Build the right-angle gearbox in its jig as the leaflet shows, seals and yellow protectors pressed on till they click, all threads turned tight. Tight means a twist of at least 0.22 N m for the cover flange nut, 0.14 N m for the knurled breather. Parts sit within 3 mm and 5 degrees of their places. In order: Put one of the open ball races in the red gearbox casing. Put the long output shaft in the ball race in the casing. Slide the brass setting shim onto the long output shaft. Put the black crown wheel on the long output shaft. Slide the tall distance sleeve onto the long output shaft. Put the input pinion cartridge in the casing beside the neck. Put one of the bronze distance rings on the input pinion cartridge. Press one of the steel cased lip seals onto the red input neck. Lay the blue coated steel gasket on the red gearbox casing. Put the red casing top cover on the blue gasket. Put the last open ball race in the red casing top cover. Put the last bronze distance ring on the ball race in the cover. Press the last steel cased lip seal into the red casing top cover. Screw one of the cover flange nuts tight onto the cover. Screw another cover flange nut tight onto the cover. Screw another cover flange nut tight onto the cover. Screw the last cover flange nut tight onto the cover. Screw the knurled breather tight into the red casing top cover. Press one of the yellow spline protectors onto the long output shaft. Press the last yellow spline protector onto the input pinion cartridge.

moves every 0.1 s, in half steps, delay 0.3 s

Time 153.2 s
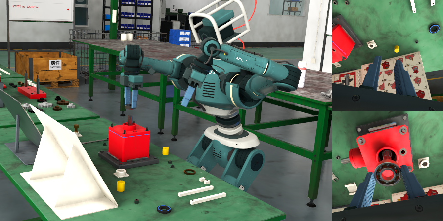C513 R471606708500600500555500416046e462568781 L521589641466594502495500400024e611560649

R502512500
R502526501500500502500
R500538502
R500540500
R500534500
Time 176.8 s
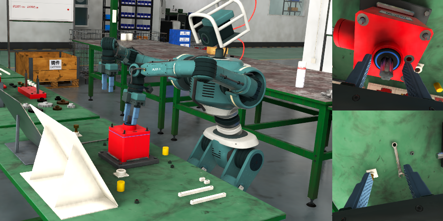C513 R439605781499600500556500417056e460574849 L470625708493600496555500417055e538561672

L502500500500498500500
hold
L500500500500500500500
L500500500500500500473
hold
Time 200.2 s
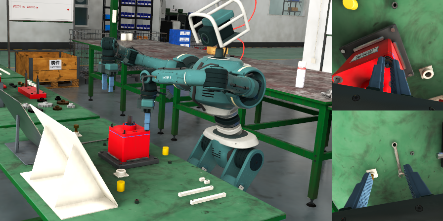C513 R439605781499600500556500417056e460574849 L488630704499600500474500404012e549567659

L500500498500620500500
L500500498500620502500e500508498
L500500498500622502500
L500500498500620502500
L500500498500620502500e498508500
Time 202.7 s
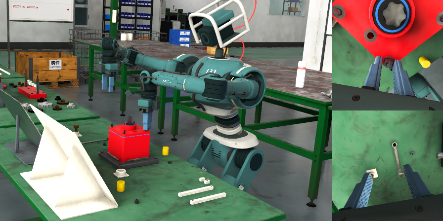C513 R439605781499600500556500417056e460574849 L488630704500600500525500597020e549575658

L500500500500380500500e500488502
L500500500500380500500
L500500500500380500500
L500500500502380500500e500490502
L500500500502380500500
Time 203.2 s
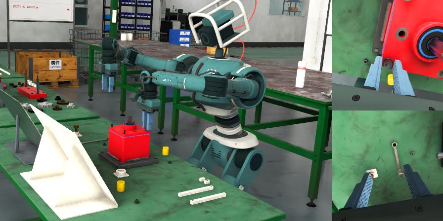C513 R439605781499600500556500417056e460574849 L488630704499600500427499568020e549572658

L500498500500380498500
L500500500500380498500e500488502
L500500500500380500500
L500500500500380500500
L500500500500380500500e499486504
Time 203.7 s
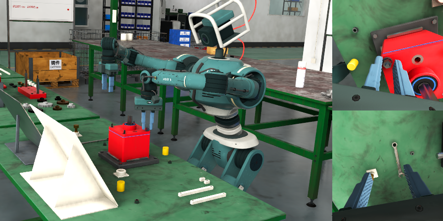C513 R439605781499600500556500417056e460574849 L488630704500600500406500467020e549570659

L498500500500380500500
L500500502502380500500
L500500500502378500500e501486504
L500500500500380500500
L500500500500380500500
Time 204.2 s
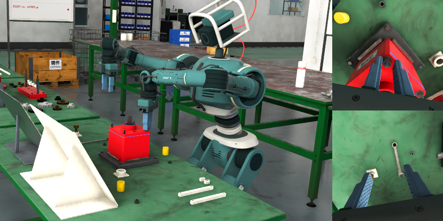C513 R439605781499600500556500417056e460574849 L488630704499600500485500401020e549567660

L500500500500380500500e501484504
L500500500502380500500
L500498502502380500500
L500500500500380500500e501482506
L500500500500388500500
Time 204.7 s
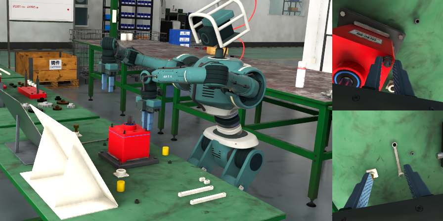C513 R439605780499600500556500417056e460573849 L488630704499600500581501441020e550563661

L500500500500428500500
hold
L500500500500496500500
L500500500
L500500500500500500480
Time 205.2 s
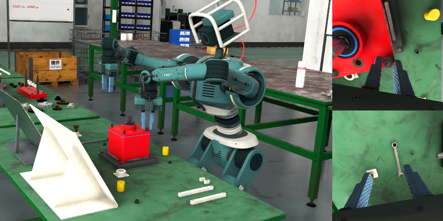C513 R439605781499600500556500417056e460573849 L488630704499600500599501513020e550560662

hold
hold
hold
L500500498500508500500
L500500498500548500500e501504498
L500500498500592500500
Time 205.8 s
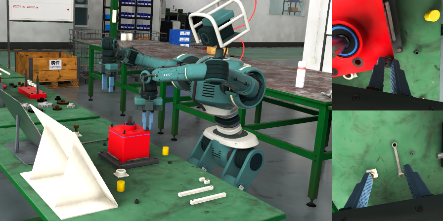C513 R439605781499600500556500417056e460573849 L488630704499600500599501513012e550560662

L500500500500616500500e497516497
L500500500500620500500
L500500500500620500500e499514496
L500500498500620500500
L500500498500620500500e499512496
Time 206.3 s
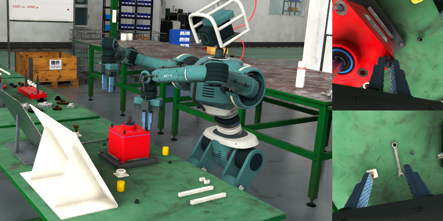C513 R439605781499600500556500417056e460574849 L488630704500600500586500450012e550563661

L500500498500620502500
L500500500500620502500
L500500500500620500500e500510498
L500500498500622500500
L500500498500620502500
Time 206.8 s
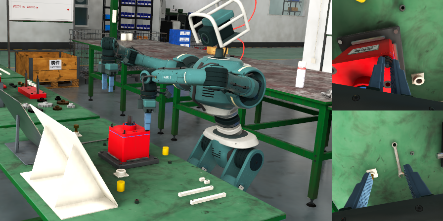C513 R439605781499600500556500417056e460573849 L488630704500600500495500400012e549567659

L500500498500620502500e500510498
L500500498500620502500
L500500498499620502500
L500500498499620502500e496508501
L500500498499620502500
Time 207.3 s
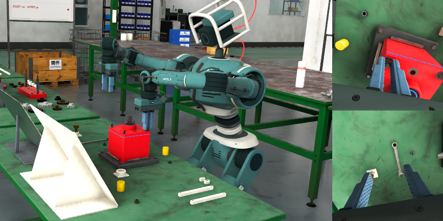C513 R439605781499600500556500417056e460574849 L488630704500600501409500459012e549570659

L500500498499620502500e498504500
L500500498500620502500
L500500498500620500500
L500500498500620502500e498508500
L500500498500620502500
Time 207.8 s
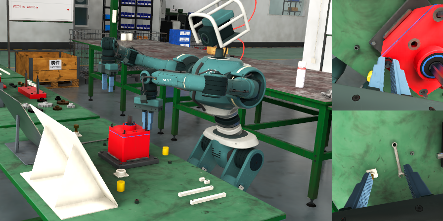C513 R439605781499600500556500417056e460573849 L488630704500600500421500562012e549572658

L500500498500620502500e500502500
L500500498500612502500
L500500498500572502500
hold
L500500498500504500500
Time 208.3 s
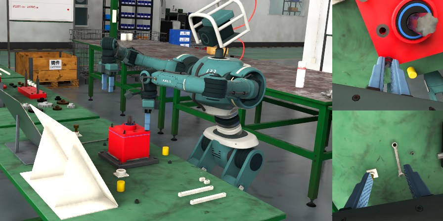C513 R439605781499600500556500417056e460574849 L488630704500600500518500598012e549574658

hold
hold
L500500498500498500510
L500500498500498500508
hold
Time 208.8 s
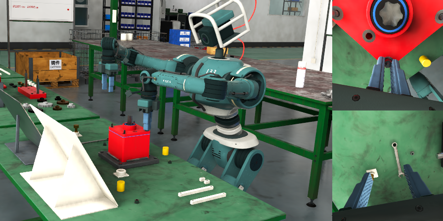C513 R439605781499600500556500417056e460574849 L488630704500600500539500592012e549575658

hold
L500500502500492500500
L500500502500452500500
L500500502500408500500e502492500
L500500500500386500500
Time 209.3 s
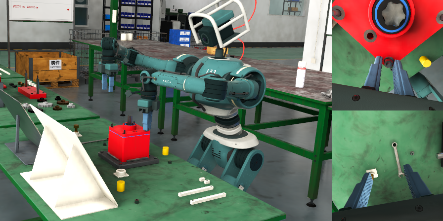C513 R439605781499600500556500417056e460574849 L488630703500600500536500593020e549575658

L500500500500380500500
L500500500500380500500e500488502
L500500500500380498500
L500500500500380498500
L500500500500380500500e499494502
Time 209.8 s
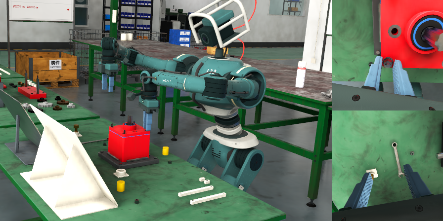C513 R439605781499600500556500417056e460574849 L488630704499600500444499583020e549573658

L500500500500380500500
L500500500500380500500e502484501
L500500500500380500500
L500500500500380500500
L500500500502380500500
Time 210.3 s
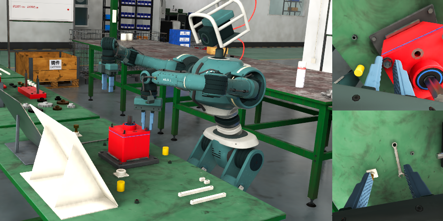C513 R439605781499600500556500417056e460574849 L488630704500600500400500499020e549571659

L500500500502380500500e499486504
L500500500500380500500
L500500500500380500500
L500500500500380500500e501486504
L500500500502380500500
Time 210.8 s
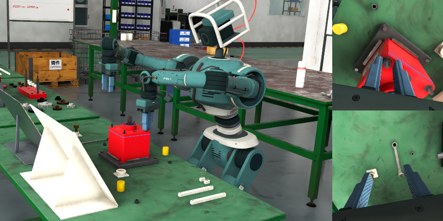C513 R439605781499600500556500417056e460574849 L488630704499600500464500407020e549567659

L500500500502380500500
L500500500500380498500e501484504
L500500500500380498500
L499500502500380500500
L500500500500380500500e501482506
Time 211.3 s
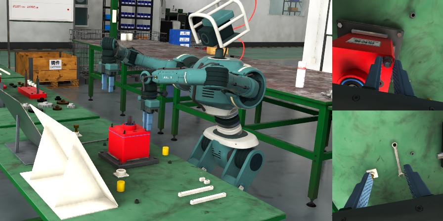C513 R439605781499600500556500417056e460574849 L488630704499600500558501418020e550565660

L500498500500388500500
L500498500500428500500
hold
hold
hold
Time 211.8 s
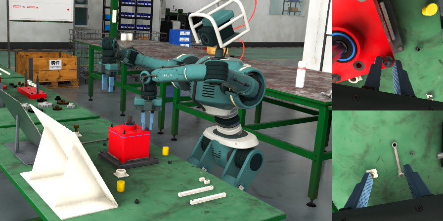C513 R439605781499600500556500417056e460574849 L488630704500600500599500511020e549560662

L500500500500500500480
hold
hold
hold
hold
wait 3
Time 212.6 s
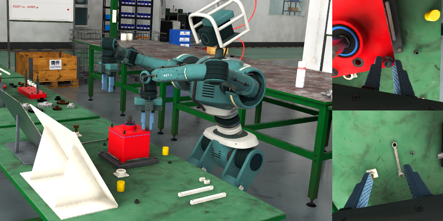C513 R439605781499600500556500417056e460574849 L488630704500600500599500513015e550560662

L498500500500526502500
L498500500500572502500e501508496
L500500500500604500500
L500500500500616500500
L500500500500618500500e499514496
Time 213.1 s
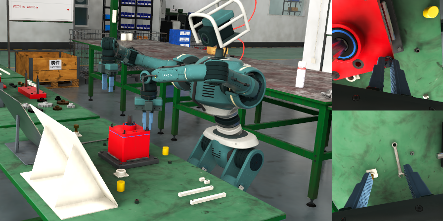C513 R439605781499600500556500417056e460574849 L488630704500600500599500490012e550561661

L500502500500620500500
L500502500500618500500e501512496
L500502500500618500500
L500502500500618500500e501512496
L500502500500618500500
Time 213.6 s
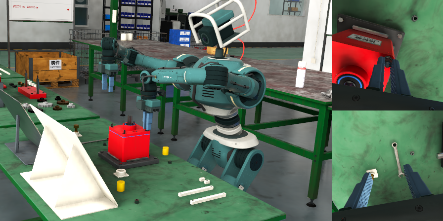C513 R439605781499600500556500417056e460574849 L488630704500600500539500408012e549565660

L500502500500620500500
L500502498500618500500e500508498
L500502498500618500500
L500502498500618500500
L500502498500618500500e500512498
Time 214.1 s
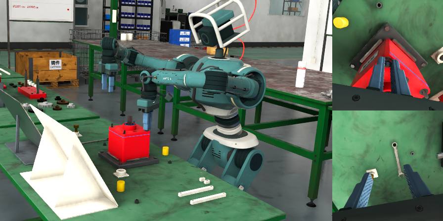C513 R439605781499600500556500417056e460574849 L488630704500600500438500422012e549568659

L500502498500618500500
L500502498500618500500e501506498
L500502498500618500500
L500502498500618502500
L500502498500618502500e501506498
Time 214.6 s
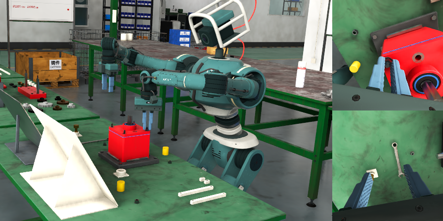C513 R439605781499600500556500417056e460574849 L488630704500600500400500507012e549571659

L500502498500620500500
L498502499500620500500
L500502498500594500500
L500502500500550502500
hold
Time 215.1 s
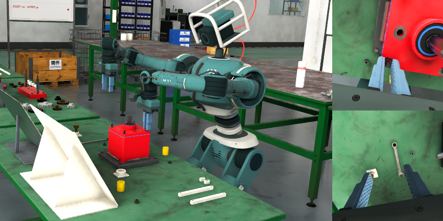C513 R439605781499600500556500417056e460574849 L488630704500600500457500590012e549573658

hold
L500502500500504498510
L500502500500504498507
L500500500500502500500
hold
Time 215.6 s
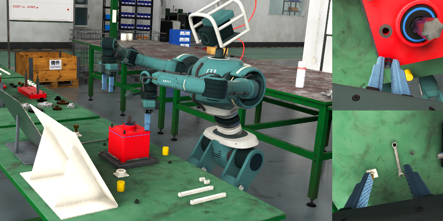C513 R439605781499600500556500417056e460574849 L488630704500600500487499599015e549574658

hold
L500500500
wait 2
R500510490500502500474 L500488500
R501524479 L501474498500496500500e502480501
R502548463501504498500 L506462490500470500500
R502566448500506500500 L513456478500438500500
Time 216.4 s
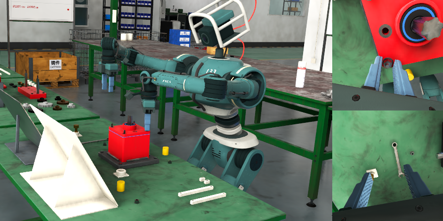C513 R439605780499600500555500417056e460574849 L488630704500600500488500599020e549574658

R502582436500508500500 L525460465500414500500
R502592430500508500500 L532466453500400498500e546476477
R502600430500508500500 L537472448500392498500e554476475
R502602436498508500500 L537476446500390500500e556480477
R502594448498508500500 L539478446500392500500e557486479
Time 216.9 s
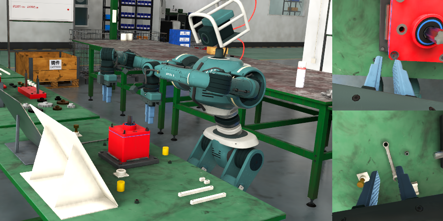C513 R440621768500600501551500414030e455579838 L492621698499600500444500583020e556568655

R501584461498508500500 L538480444502392500500e557488481
R501560477 L538482444501392498500
R500540490 L538482444500390498500
R500518498500502500500 L539484446500390498500
R500506500 L539486446500392500500e555494489
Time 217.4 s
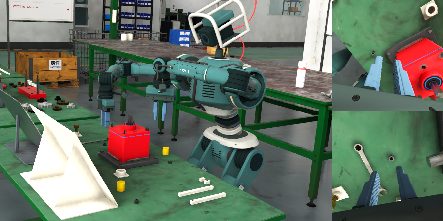C513 R440646754501600500545500411030e453588827 L502614684499600500400499498020e572564649

L538486444501392498500e555492491
L538484444501392498500e554494494
L538486444500392498500e552500494
L538488444500392498500e551502496
L538488442500392500500e545504498
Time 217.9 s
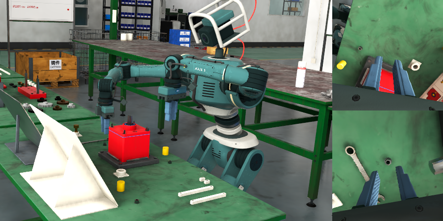C513 R440649753501600500544500410030e453588827 L513610669500600500447500415020e586563647

L537488446500398500500e543506498
L529490458500418500500e533502501
L520494471500442498500
L510498483500470498500
L503498493500490500500
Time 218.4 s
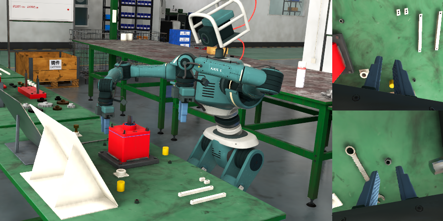C513 R440649753501600500544500410030e453589827 L523607655499600500538500408020e598564646

hold
hold
R500512500
R502526500
R502546500
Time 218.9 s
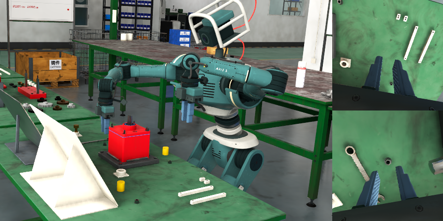C513 R440649753501600500544500410030e453589827 L525606652500600500556500417020e599564647

R502560500
R502554500500500502500
R502538500
R500518500
hold
